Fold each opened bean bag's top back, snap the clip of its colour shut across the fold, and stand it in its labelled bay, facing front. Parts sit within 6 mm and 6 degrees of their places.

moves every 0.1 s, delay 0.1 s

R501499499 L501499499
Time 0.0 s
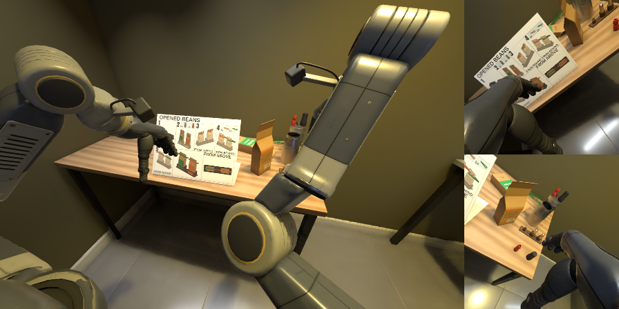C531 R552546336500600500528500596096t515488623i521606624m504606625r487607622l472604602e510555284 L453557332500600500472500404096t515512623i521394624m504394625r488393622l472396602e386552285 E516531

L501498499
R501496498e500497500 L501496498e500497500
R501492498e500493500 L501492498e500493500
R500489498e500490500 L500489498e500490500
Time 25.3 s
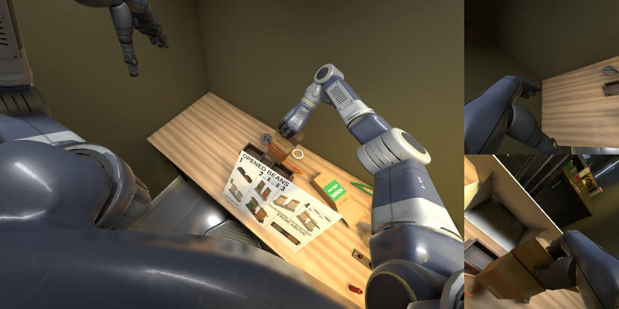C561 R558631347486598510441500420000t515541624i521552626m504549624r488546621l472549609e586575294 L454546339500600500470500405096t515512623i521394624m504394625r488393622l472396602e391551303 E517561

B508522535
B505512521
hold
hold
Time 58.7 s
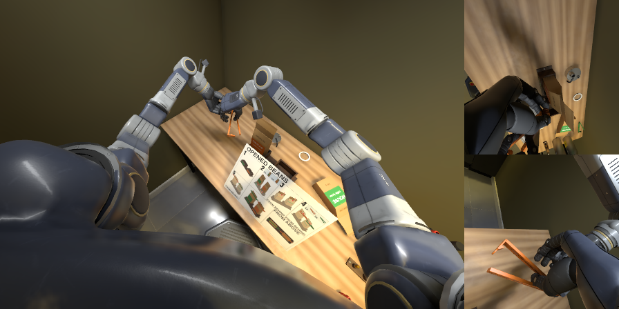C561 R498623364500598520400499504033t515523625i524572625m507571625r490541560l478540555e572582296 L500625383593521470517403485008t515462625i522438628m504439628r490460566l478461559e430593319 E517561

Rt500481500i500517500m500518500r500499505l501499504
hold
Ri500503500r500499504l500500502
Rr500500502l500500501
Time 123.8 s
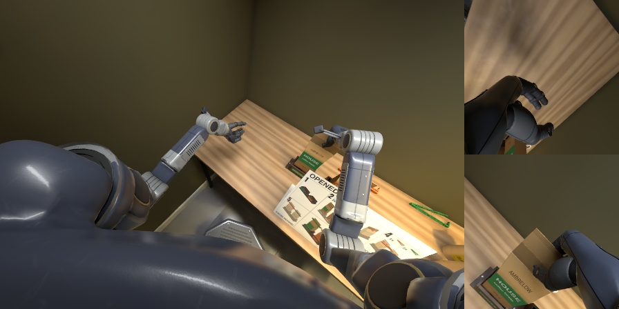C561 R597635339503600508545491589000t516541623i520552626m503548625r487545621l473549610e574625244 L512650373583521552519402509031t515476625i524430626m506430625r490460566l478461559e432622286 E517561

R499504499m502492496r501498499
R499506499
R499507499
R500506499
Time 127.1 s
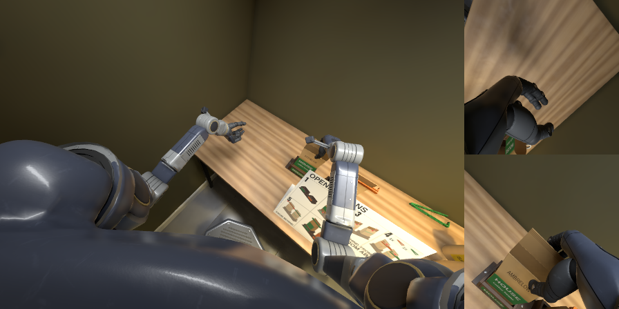C561 R597649338504600508548491587041t515519624i522575625m504574625r487575622l473576609e569627239 L512650373583521552519402509031t515476625i524430626m506430625r490460566l478461559e432622286 E517561

R500498499l500501500
R500496499
R499489498
R498480497
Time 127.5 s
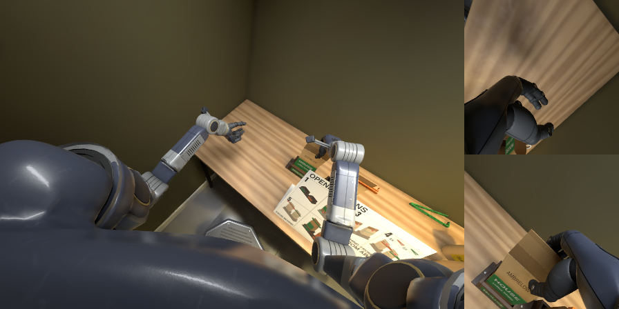C561 R597647338504600508548491587041t515519624i522575625m504575625r487575621l473577609e569627239 L512650373583521552519402509031t515476625i524430626m506430625r490460566l478461559e432622286 E517561

R498471496
R498465495
R497465488499498500500
R494468477498496500500
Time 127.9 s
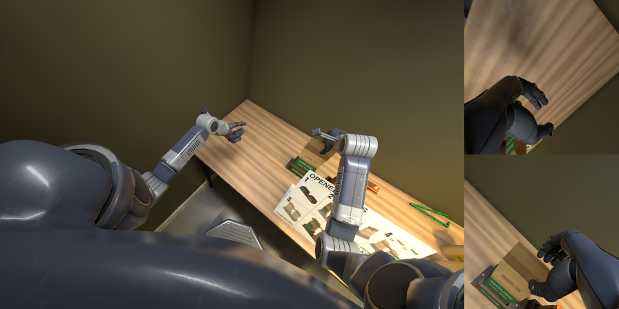C561 R596633335504600508547491588041t515519624i522575625m504575625r487575621l473577609e572626243 L512650373583521552519402509031t515476625i524430626m506430625r490460566l478461559e432622286 E517561

R490473463497493501500e502501493
R487479451496490502500
R486484449495490502500
R488488456495491502500
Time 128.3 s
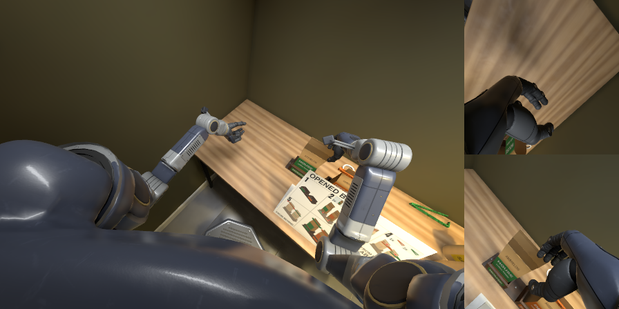C561 R591623317502600503536496593041t515519624i522575625m504575625r487575621l473577609e570627237 L512649373583521552519402509031t515476625i524430626m506430625r490460566l478461559e432622286 E517561

R491493471496494501500
R496497487498497501500
hold
hold
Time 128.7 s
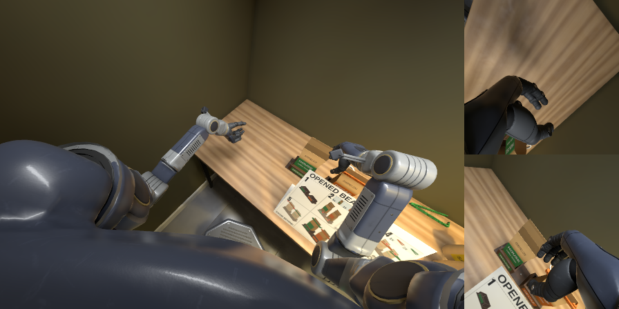C561 R589621309500600500530500595041t515519624i522575625m504575625r487575621l473577609e568628236 L512650374583521552519402509031t515476625i524430626m506430625r490460566l478461559e432622286 E517561

hold
hold
hold
Rt500497501i500504502m500502501r500499500
Rt499487502i500514503m500510502r501488495l501494499
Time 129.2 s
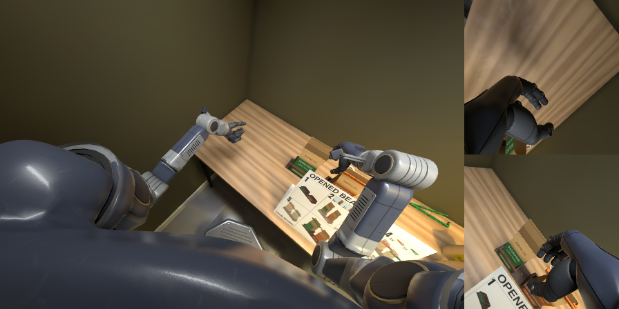C561 R589621309500600500530500595041t515519624i522575625m504575625r487575621l473577609e569628236 L512649373583521552519402509031t515476625i524430626m506430625r490460566l478461559e432622286 E517561

Rt500477501i502524501m501521502r502468475l504476491
Rt500474498i502523498m502526500r502467455l507463470
Rt500482497i502515497m502521498r502482458l505471456
Rr501496475l502488466
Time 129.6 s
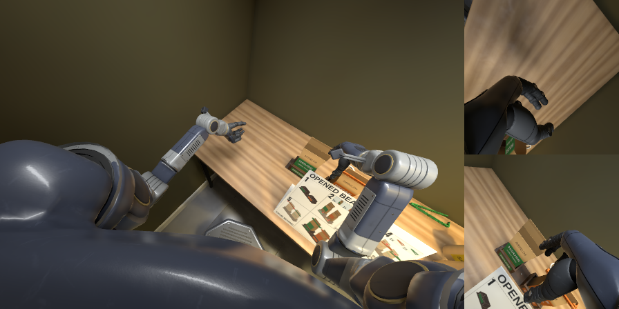C561 R589621309500600500530500595092t515493625i523601626m505599627r490540585l478543588e568628236 L512650373583521552519402509031t515476625i524430626m506430625r490460566l478461559e432622286 E517561

Rl500500482
hold
Rr500500498l500501497
Rr500500498 B498495502
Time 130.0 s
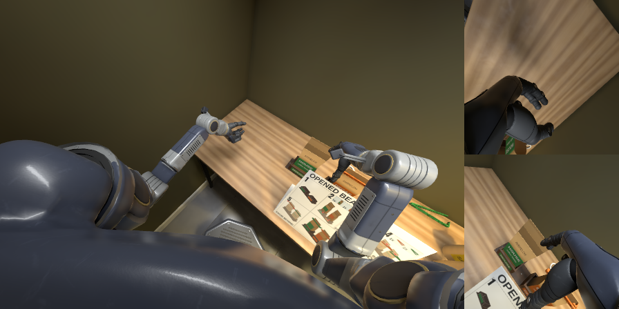C561 R589621309500600500530500595096t515488623i524604625m506606625r490539570l479539561e568628236 L512650373583521552519402509031t515476625i524430626m506430625r490460566l478461559e432622286 E517561

Rr500500498l500500499 B496486506
Rr500500498 B493476511
B490467515
B488458519
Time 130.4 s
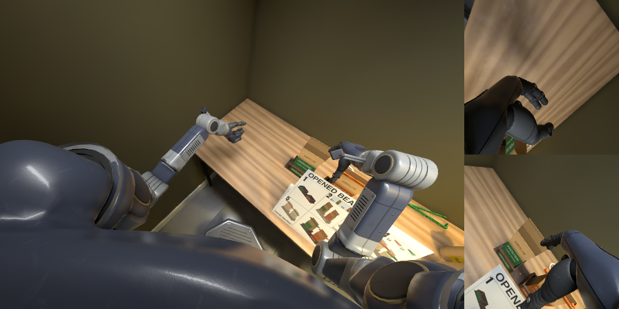C561 R590621309500600500530500595096t515488623i524604625m506606625r490540567l479539560e572628234 L513650373583521552519402509031t515476625i524430626m506430625r490460566l478461559e435622283 E518561

Rr500501499 B486451522
B484445525
B483441527
B483438528
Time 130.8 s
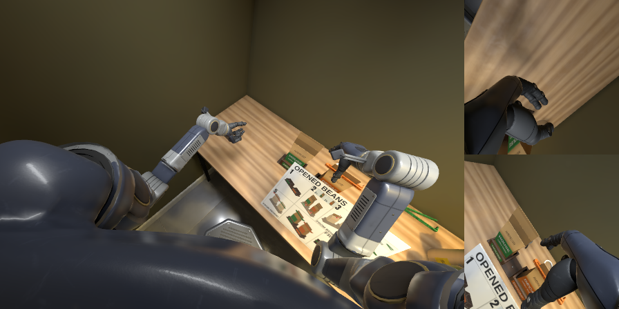C561 R589621309500600500530500595096t515488623i524604625m506606625r490540566l479539560e572628234 L513650373583521552519402509031t515476625i524430626m506430625r490460566l478461559e435622283 E517561

B483436528
B483436528
B483439528
B483443526
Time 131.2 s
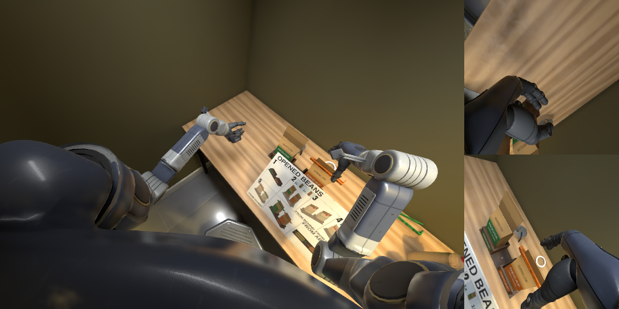C561 R589621310500600500530500595096t515488623i524604625m506606625r490540566l479539560e568628236 L512649374583521552519402509031t515476625i524430626m506430625r490460566l478461559e431622287 E517561

B485447524
B487453521
B489461517
B491470513
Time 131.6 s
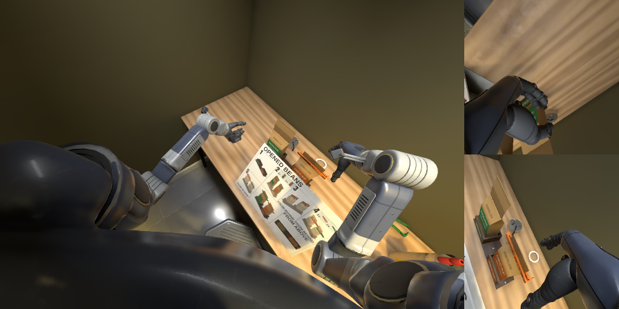C560 R589621310500600500530500595096t515488623i524604625m506606625r490540566l479539560e569628236 L512649374583521552519402509031t515476625i524430626m506430625r490460566l478461559e432622286 E517561

B494480510
B497489505
hold
hold
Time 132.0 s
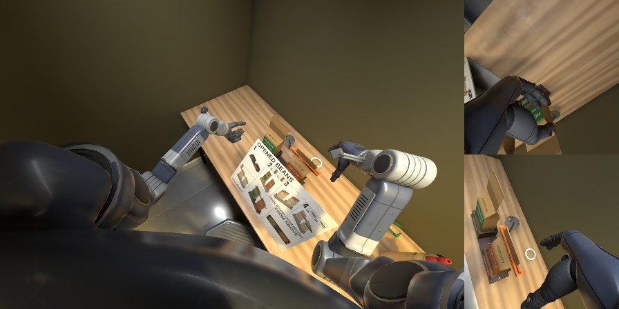C560 R588621310500600500530500595096t515488623i524604625m506606625r490540566l479539560e568628237 L512649374583521552519402509031t515476625i524430626m506430625r490460566l478461559e431622287 E517561

hold
hold
hold
hold
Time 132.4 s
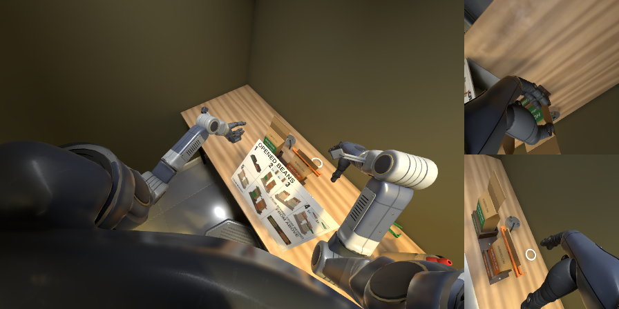C561 R589621309500600500530500595096t515488623i524604625m506606625r490540566l479539560e569628235 L512650373583521552519402509031t515476625i524430626m506430625r490460566l478461559e432622286 E517561

hold
hold
hold
R511501494500503499500t500508501i500492500m500492500
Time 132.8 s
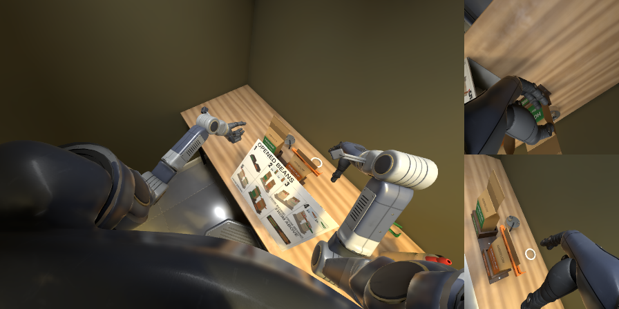C561 R589621309500600500530500595096t515488623i524604625m506606625r490540566l479539560e568628236 L512650373583521552519402509031t515476625i524430626m506430625r490460566l478461559e432622286 E517561

R525503488500506499500t500511501i500489500m500488500
R536506483500508499500t500513501i500489500m500488500
R543509480500509498500t500512500i500489500m500488500
R547513479500510497500t500512500i500488500m500488500
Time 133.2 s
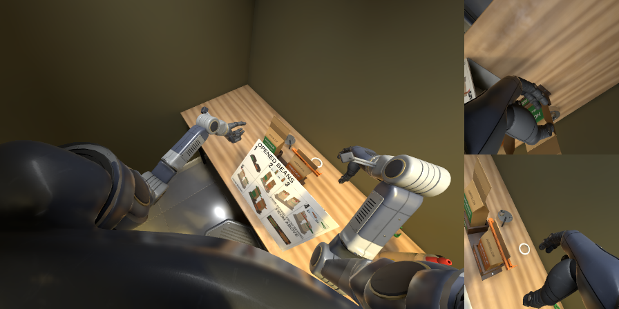C561 R601623304502600500539500592077t515501624i524592625m506594625r490540566l479539560e567628233 L512650373583521552519402509031t515476625i524430626m506430625r490460566l478461559e432622286 E517561

R548516479501511497500t500512500i500489500m500488500
R547519479501511498500t500512500i500488500m500488500
R545521479500511498500t500511500i500488500m500488500
R544524480500510497500t500510500i500488500m500488500
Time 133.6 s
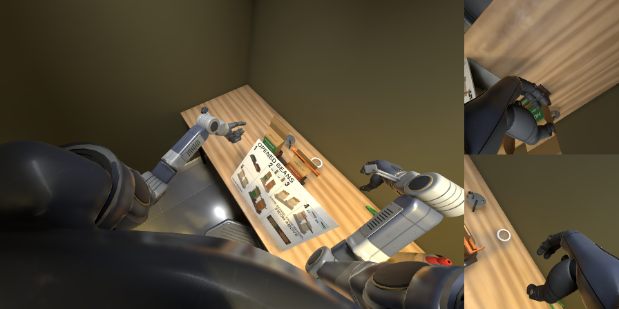C561 R625632294505600500555498583043t515517624i524574626m506576625r490540566l479539560e565629231 L512650373583521552519402509031t515476625i524430626m506430625r490460566l478461559e432622286 E517561

R543527481500510497500t500509500i500494500m500488500
R541530481500510498500t500510500i500494500m500495500
R541531481500510497500t500503500m500496500
R540533482500509497500t500504500
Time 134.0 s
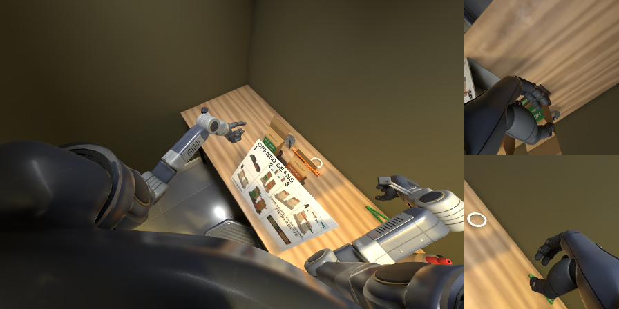C561 R641644287507600499565497576024t515527625i524566626m506566626r490540566l479539560e564629231 L512650374583521552519402509031t515476625i524430626m506430625r490460566l478461559e432622286 E517561

R538534483500509497500t501504499i500497499m500496499r500500499l500500499
R537535484500509498500t500502500i500499500m500499500r499500500
R537536484500508498500r500499500
R536538485501508497500i500501500r500500501e514497499
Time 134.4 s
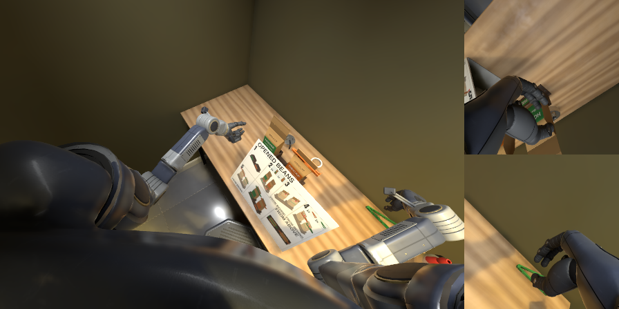C561 R658659280509600497575495566018t515530624i524563625m506563625r490540566l478539559e568628231 L512650374583521552519402509031t515476625i524430626m506430625r490460566l478461559e432622286 E517561

R534539486501508497500l501500501
R532538486500508497500
R530536487500507498500
R525531490500506498500r500500499
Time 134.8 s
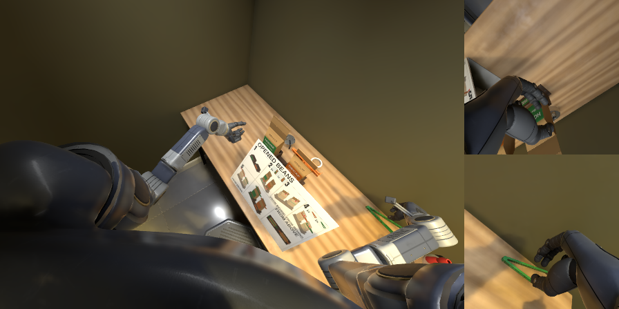C561 R673677273511599496582493557019t515529625i524564625m506564625r490540567l479539560e576626232 L512650374583521552519402509031t515476625i524430626m506430625r490460566l478461559e432622286 E517561

R519523493500504498500
R509512497
R502502499501501499500
hold
